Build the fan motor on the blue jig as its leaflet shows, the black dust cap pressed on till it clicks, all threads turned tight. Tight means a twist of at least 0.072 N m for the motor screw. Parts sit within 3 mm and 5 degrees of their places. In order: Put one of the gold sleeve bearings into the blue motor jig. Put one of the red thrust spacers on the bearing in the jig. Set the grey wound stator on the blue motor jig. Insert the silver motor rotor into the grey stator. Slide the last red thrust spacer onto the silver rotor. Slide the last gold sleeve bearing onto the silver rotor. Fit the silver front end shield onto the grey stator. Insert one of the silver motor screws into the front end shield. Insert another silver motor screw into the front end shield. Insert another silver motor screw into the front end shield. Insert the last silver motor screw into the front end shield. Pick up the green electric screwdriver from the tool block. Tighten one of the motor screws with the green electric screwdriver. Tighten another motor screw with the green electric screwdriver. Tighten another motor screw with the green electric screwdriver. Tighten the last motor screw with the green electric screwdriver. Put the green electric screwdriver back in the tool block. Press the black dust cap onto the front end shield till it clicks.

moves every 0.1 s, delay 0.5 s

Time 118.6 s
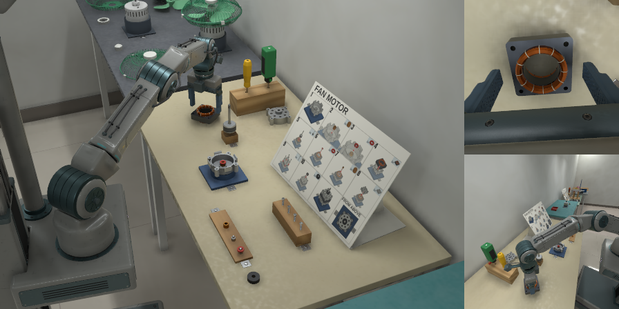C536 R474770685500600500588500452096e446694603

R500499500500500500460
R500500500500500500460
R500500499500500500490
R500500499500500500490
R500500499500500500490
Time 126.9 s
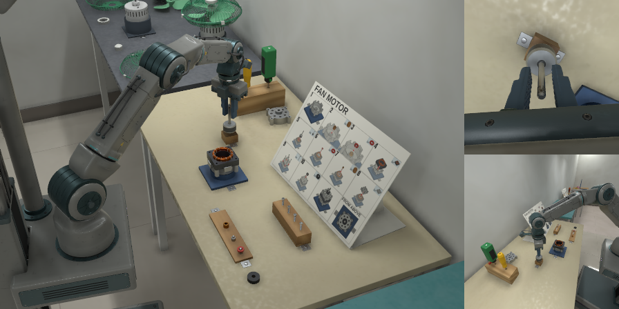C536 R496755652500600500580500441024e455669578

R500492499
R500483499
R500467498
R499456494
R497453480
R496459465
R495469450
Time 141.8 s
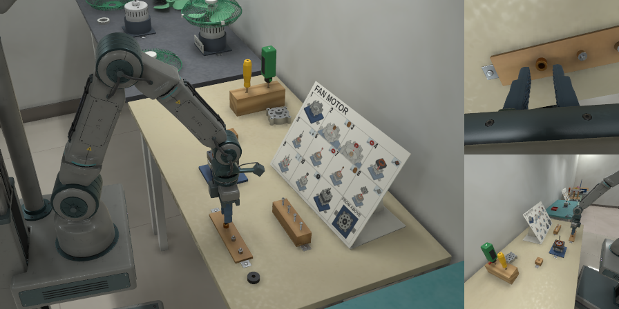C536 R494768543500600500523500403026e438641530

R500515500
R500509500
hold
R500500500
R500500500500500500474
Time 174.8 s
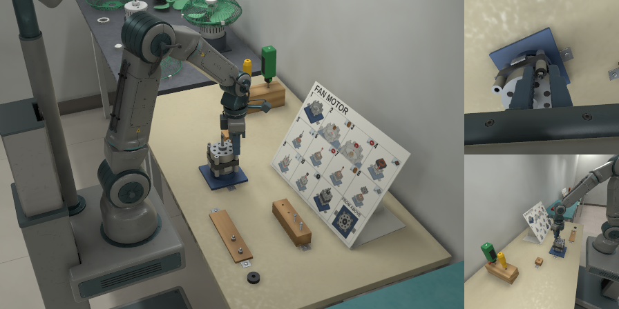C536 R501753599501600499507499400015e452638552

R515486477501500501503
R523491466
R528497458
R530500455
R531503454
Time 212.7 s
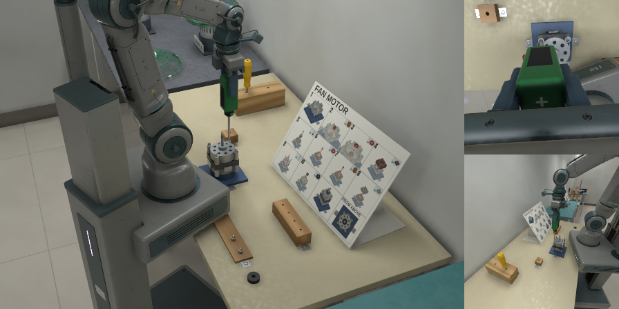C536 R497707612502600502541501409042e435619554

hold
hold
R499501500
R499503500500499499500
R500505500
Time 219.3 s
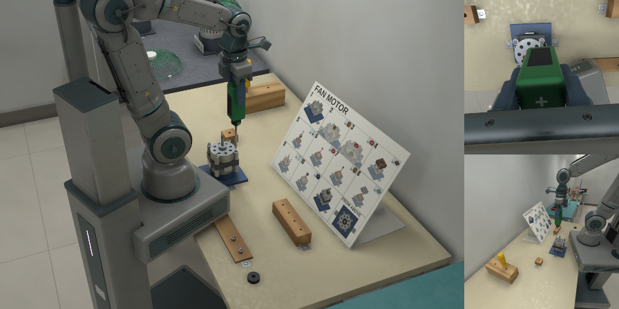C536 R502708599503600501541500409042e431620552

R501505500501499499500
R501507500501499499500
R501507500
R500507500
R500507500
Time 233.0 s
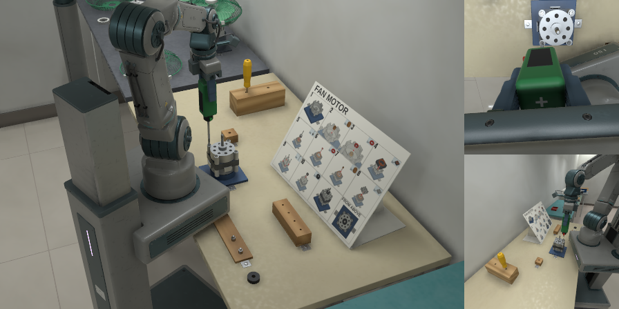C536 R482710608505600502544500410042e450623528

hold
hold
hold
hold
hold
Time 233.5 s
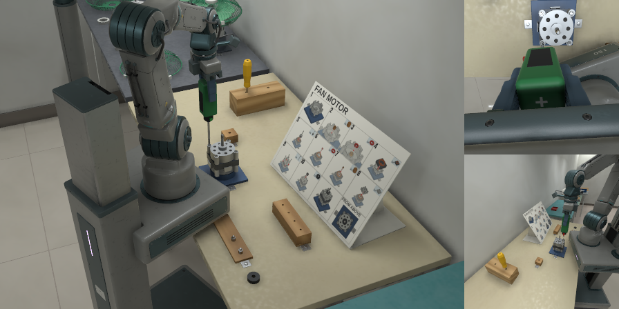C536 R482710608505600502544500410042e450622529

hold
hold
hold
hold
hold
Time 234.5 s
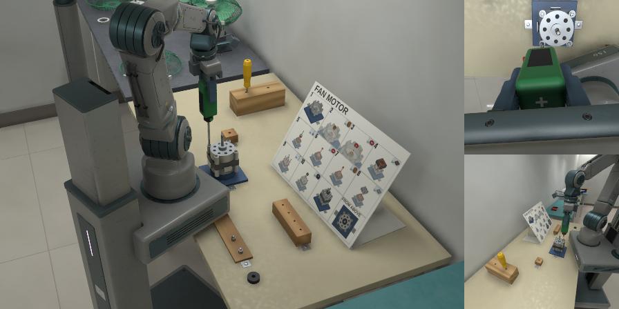C536 R482711608505600503546500411042e450623528

R505477503
R512469508
R523478518500501500500
R534489528
R540494536
R540497540500501500500
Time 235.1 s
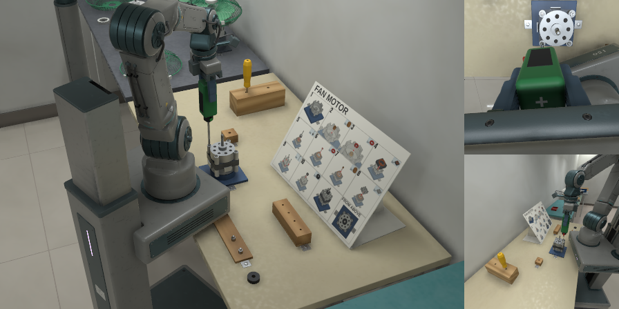C536 R482709609505600502545500411042e450623528

R538499543
R536501544
R533503545501501499500
R531504547
R529504549
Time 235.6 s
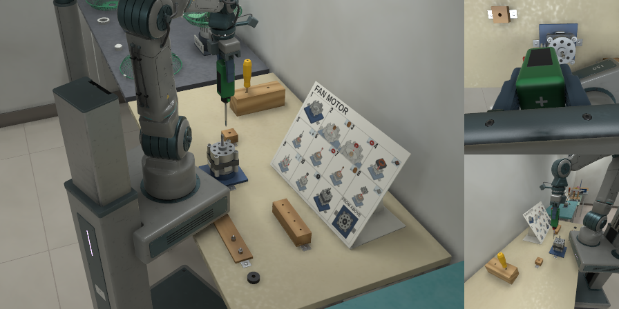C536 R496700621505600502543500410042e453619541

R527505550
R524506551500501500500
R522506552
R519506554
R517507554501501500500e514524550
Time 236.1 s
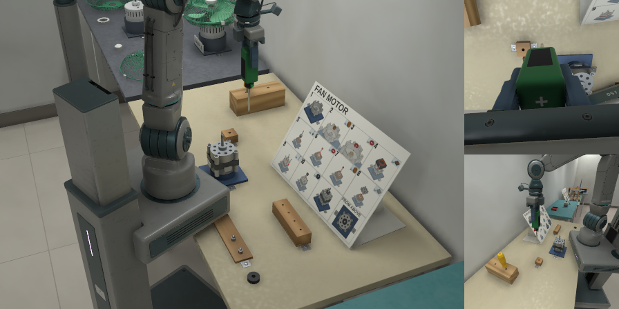C536 R514702644505600502542500409042e461617570

R515508554
R512508555
R509509555500501499500
R506510555
R503512552
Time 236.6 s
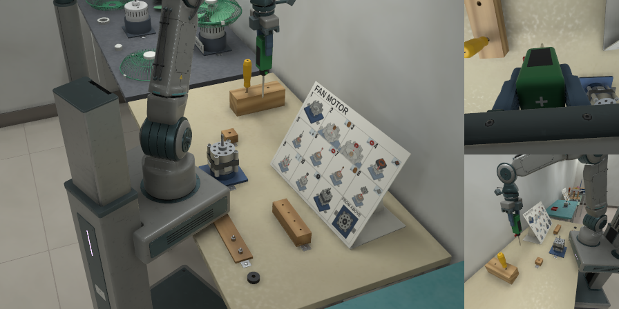C536 R525705670505600502541499409042e470625598

R502512546
R500511533
R499509519
R499504507
hold
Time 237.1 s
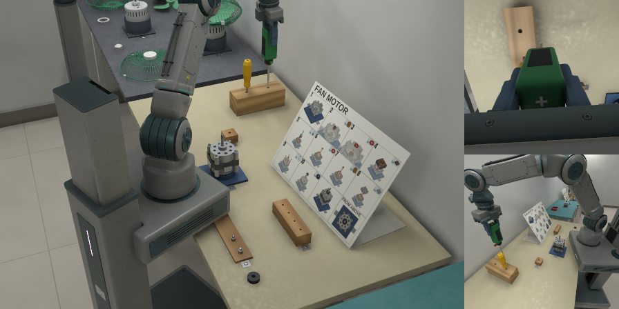C536 R530711698506600501539499408042e477642622

hold
hold
hold
hold
R500498499
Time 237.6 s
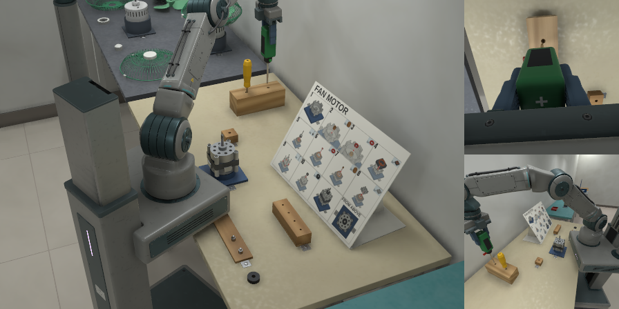C536 R530716711506600502539499408042e482655633

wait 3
R501504499
R502508498500499500500
R502511498
R501512499
R500518500
R499525500
R500528500
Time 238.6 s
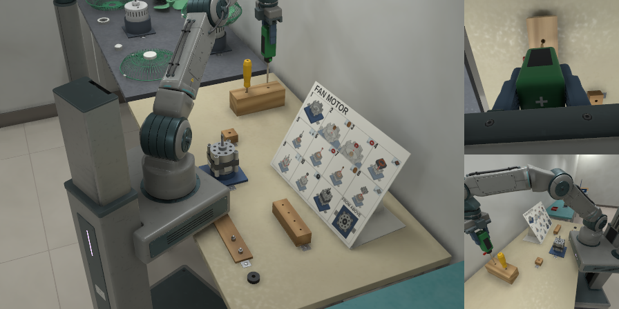C536 R530716710506600502539500408042e482655633

R500527500
R500521500
R499514500
hold
hold
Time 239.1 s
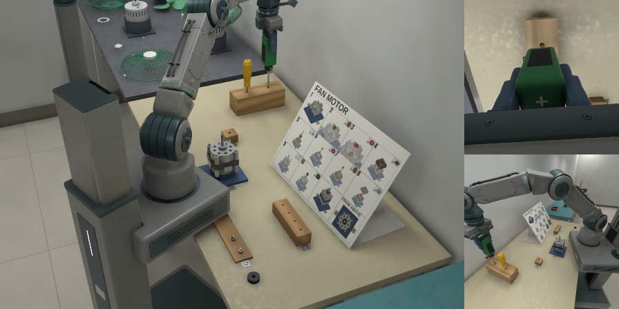C536 R531725710506600502540499408042e482656634

R500498500
hold
R500500500501500500514
hold
hold
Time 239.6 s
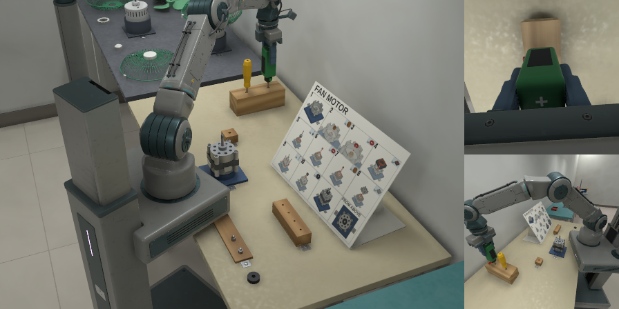C536 R531735710506600502540499408042e482658635

hold
R500500499
R500495499
R500487499
R500475500
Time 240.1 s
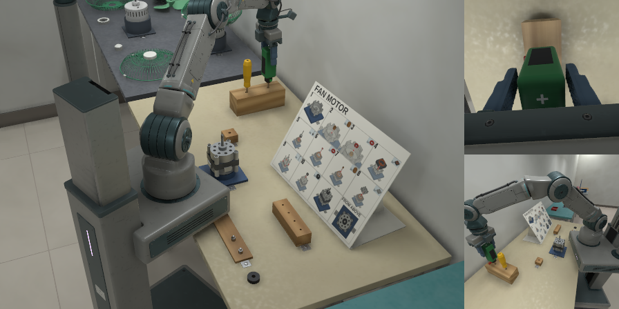C536 R531735710506600503540500408056e482658635

R500466500
R500461500
R500462499500500500490
R500470499
R500481499
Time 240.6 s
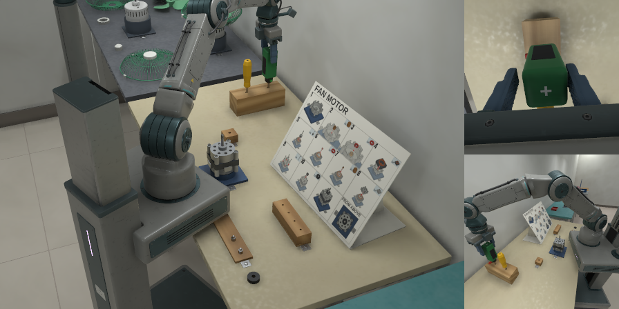C536 R531731710506600502540500408056e482657634

R500491500
hold
hold
hold
hold
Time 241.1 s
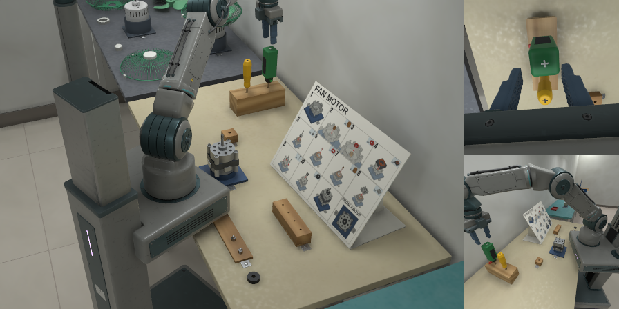C536 R531714710506600503540500408046e482654632

hold
hold
hold
R500500501
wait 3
B499500500
B492500500
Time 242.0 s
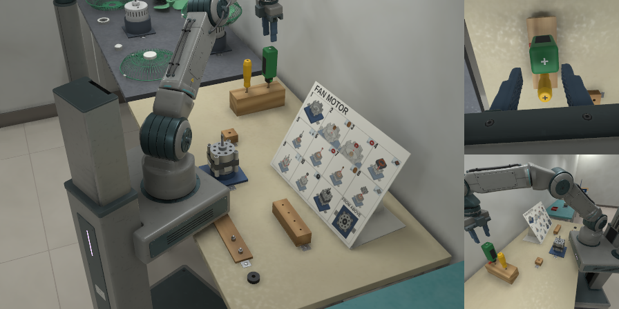C536 R531713710506600503540500408046e482654632

B479500500
R499499499 B464500499
R499498498500500500500 B451500497
B441501496
B436501496
B436501497
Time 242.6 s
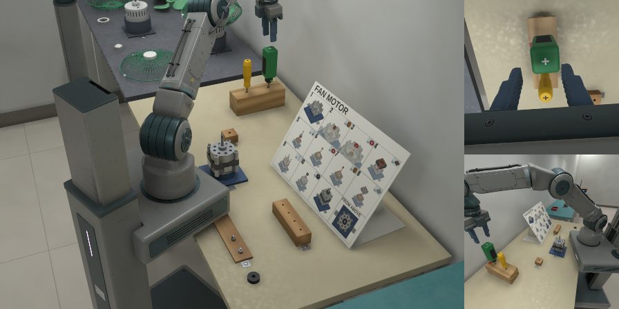C536 R530713710506600503540500408046e482654632

B441501500
R500501501 B449501500
B460501501
B474501501
hold
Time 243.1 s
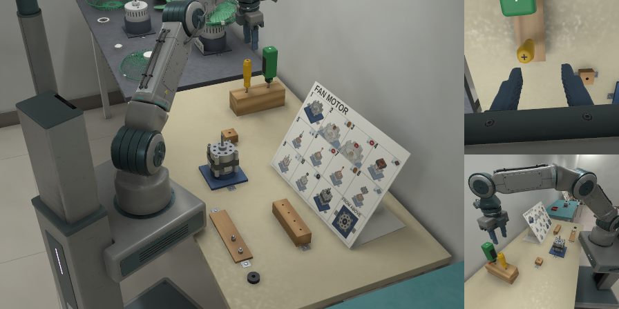C536 R512713693506600502540500408046e464655615

hold
hold
hold
hold
hold
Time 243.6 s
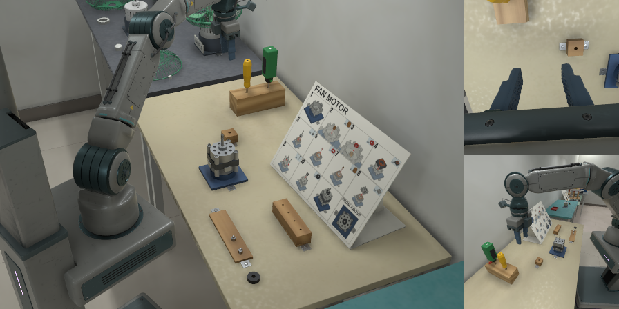C536 R495713676506600503540500408046e447655598

hold
hold
R501497493500501500500 B500500500
R502496485500503500500
R503498469500506500500
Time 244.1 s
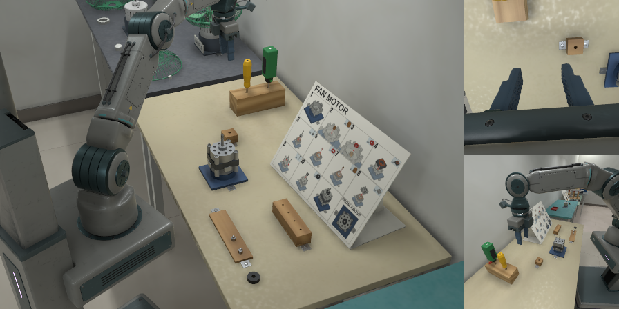C536 R495713676506600502540500408046e447655598

R504503455500509501500
R505508445500510501500
R506511442500511501500
R506514441500511500500
R506515441500511500500
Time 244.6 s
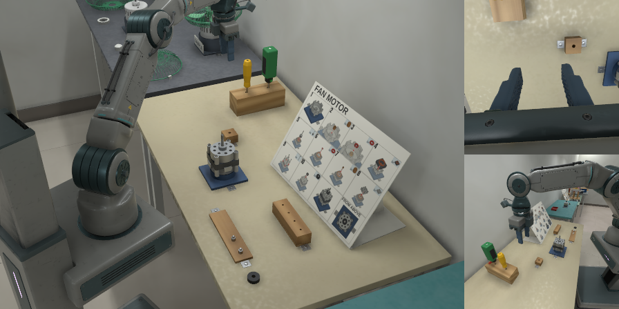C536 R495712673506600502538500408046e446652596

R506516441500511501500
R505517442500512501500
R505517442500512501500
R505517442499511501500
R506518442499511501500
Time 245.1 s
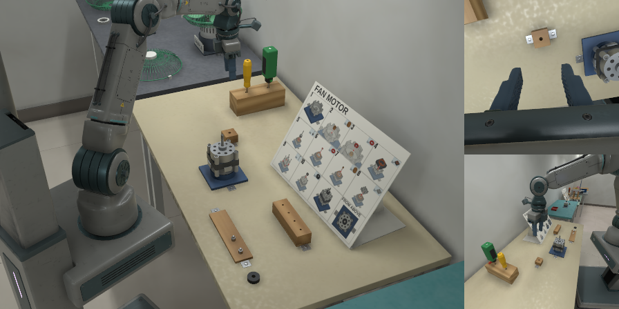C536 R498717647505600502522501402046e440635580

R506518443500511501500
R506518442500511500500
R506518442500511500500
R506519443499511501500
R505519443500511501500
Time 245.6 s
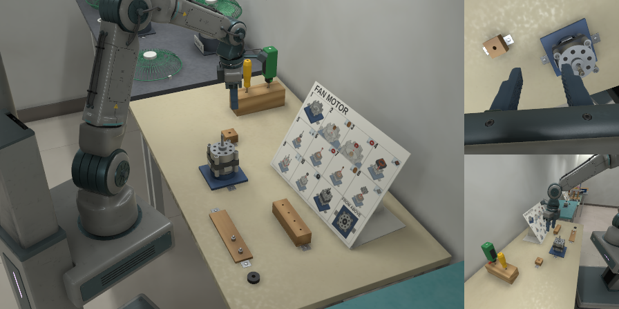C536 R500725617504600501502501400046e438626565

R506519443500511501500
R505519443500511500500
R506519444500511500500
R506519444500511501500
R506520443500511501500
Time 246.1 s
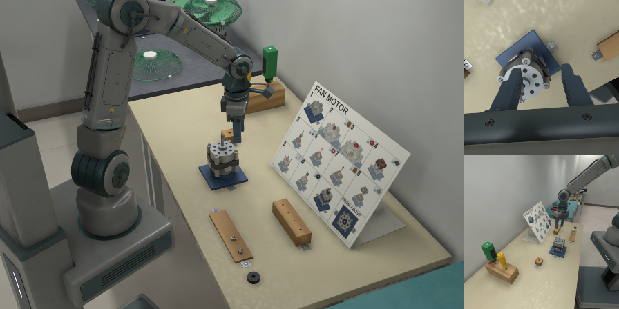C536 R504734588504600501483501402046e439623554

R506521443499511501500
R506521443499511500500
R506520444500511500500
R506520444500511500500
R506521444500511500500
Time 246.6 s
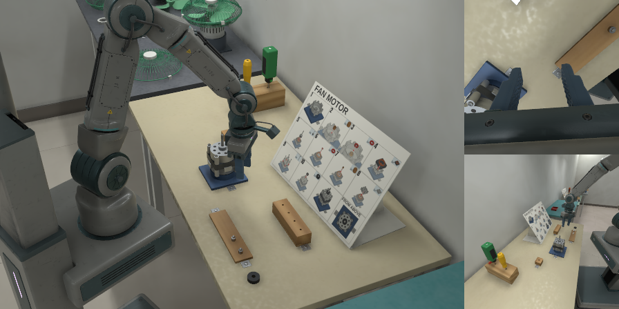C536 R506744559503600501464502407046e444622548

R506522444500511500500
R506522444500511501500
R506522447499511501500
R505521453499510500500
R503518465500507500500
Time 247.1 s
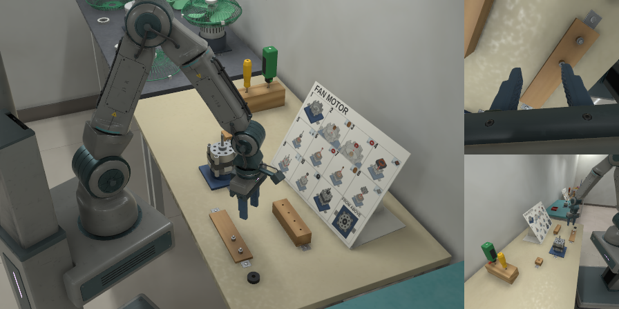C536 R509755530501600501446501416046e456626544

R502513478500505500500
R501507491
hold
hold
hold
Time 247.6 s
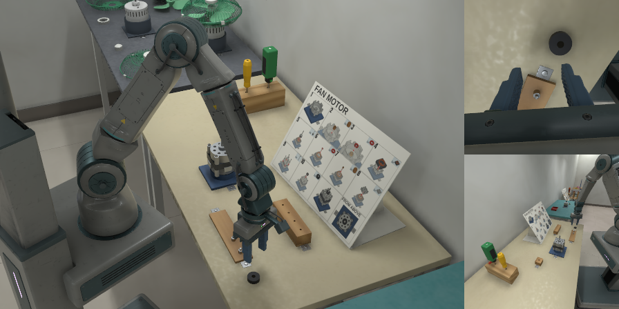C536 R512766503500600500431500427046e473634533

hold
R499505500
R497510499
R497513499
R497512499
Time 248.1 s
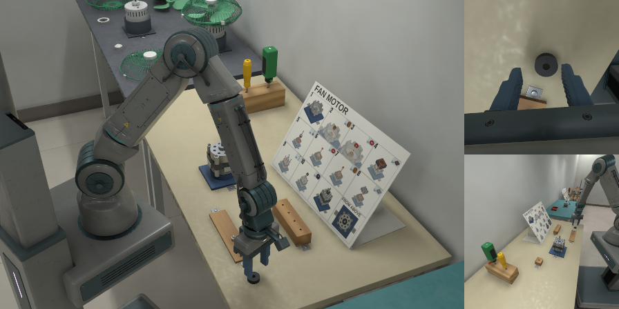C536 R513770497500600500428500430046e477636529

R499511500
R500509500
R500508500
R500507500
hold
R500501500
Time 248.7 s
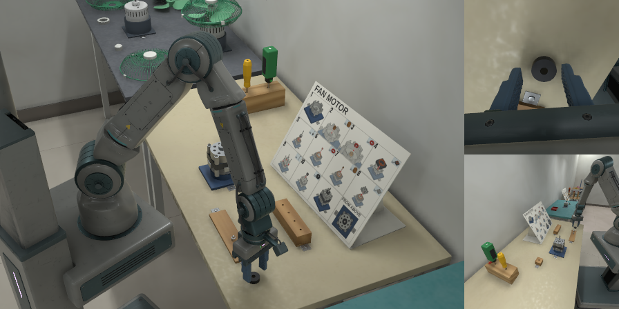C536 R512774497500600500428500430046e480638527

hold
R500500500500500500460
R500500500500500500460
R500500500500500500460
R500500500500500500490
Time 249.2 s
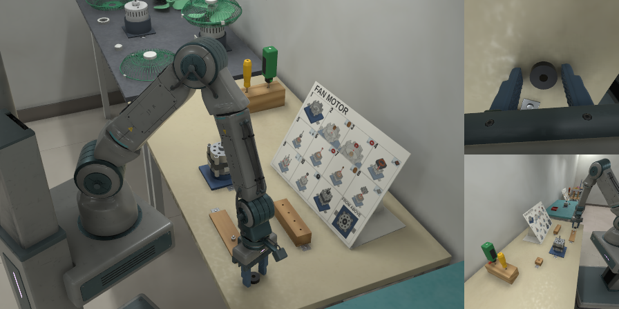C536 R512778497500600500428500430046e483641526

R500500500500500500490
R500500500500500500490
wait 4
R500493501500499500500
R499485504
R497473513500497500500
R494465524500495500500
R493462536500493500500
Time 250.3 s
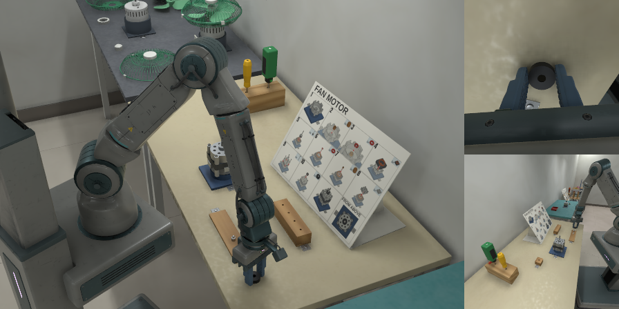C536 R512778497500600500428500430031e483641526

R491465544500493500500e460478530
R491470549500493500500
R489473551500493501500
R489475552500492501500
R490476553501492501500
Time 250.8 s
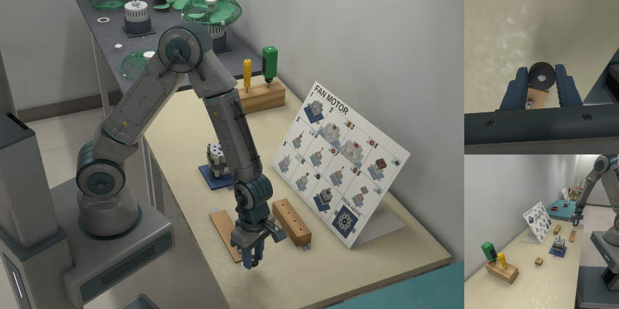C536 R510766503501600500432501427031e474634531

R490478554501493500500
R490479554500493500500
R489481554500493500500
R490482555500493500500
R490483555501493500500
